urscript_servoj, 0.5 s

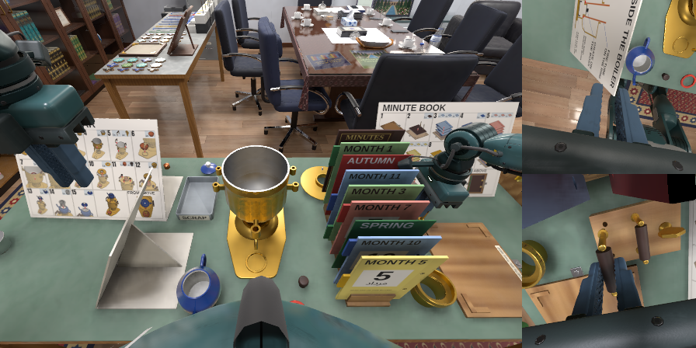R joints 86 63 -105 88 -92 71 116, 471 -394 133, 0 0 -100, 100 -1 0, 15. L joints 101 65 -75 125 -71 108 -117, 339 258 380, 1 0 -100, 0 -100 0, 16. Torso joints 481. Base. Head 0 45. Camera 111 0 612, 71 0 -70, 0 -100 0
servoj([1.4989, 1.1029, -1.8380, 1.5403, -1.5987, 1.2392, 2.0252]) # right
rq_move(221) # right
servoj([1.7673, 1.1410, -1.3036, 2.1796, -1.2408, 1.8768, -2.0391]) # left
rq_move(218) # left
set_torso([0.481])
set_base([0.000, 0.000, 0.0000])
set_head([0.0009, 0.7815])

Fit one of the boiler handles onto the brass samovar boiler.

servoj([1.5418, 1.1560, -1.8205, 1.5951, -1.5935, 1.2961, 1.8874]) # right
rq_move(255) # right
set_base([0.000, 0.000, 0.0001])
